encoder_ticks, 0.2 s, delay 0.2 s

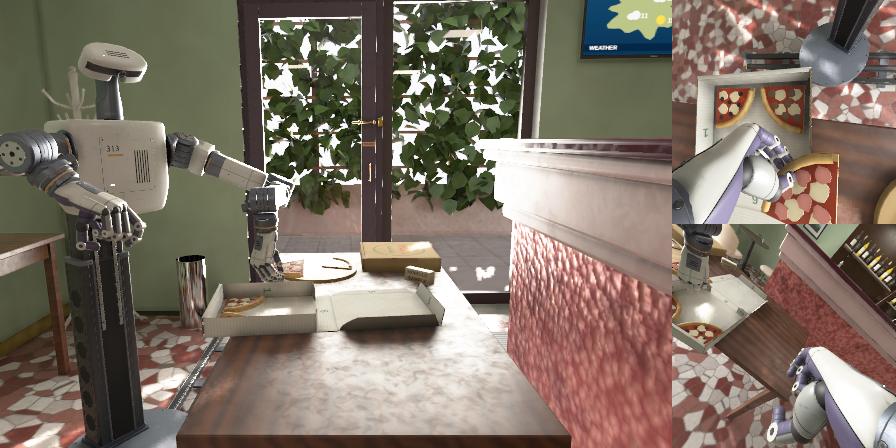R joints 89 71 -86 102 98 -52 -11, 565 -301 1084, 6 5 -100, 76 64 8, 28, tips 16 17 107, 16 77 108, 6 44 74, -9 40 66, -21 39 60. L joints 60 36 -71 97 65 -95 -45, 506 199 910, 13 63 -77, 16 75 64, 10, tips 15 -35 124, 21 -60 126, 4 -59 124, -12 -55 121, -27 -57 109. Torso joints 753. Base. Camera 1383 -730 1282, -57 80 -18, 81 58 -1
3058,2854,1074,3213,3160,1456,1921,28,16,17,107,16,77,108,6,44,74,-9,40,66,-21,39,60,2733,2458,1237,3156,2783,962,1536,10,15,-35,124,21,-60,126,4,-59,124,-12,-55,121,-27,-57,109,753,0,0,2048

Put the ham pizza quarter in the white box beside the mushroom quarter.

3059,2855,1074,3217,3158,1456,1925,29,16,16,106,16,77,107,6,44,74,-10,40,66,-21,39,59,2754,2353,1232,3019,2762,972,1544,0,16,-50,118,20,-49,122,4,-56,123,-12,-55,121,-27,-57,109,753,0,0,2048
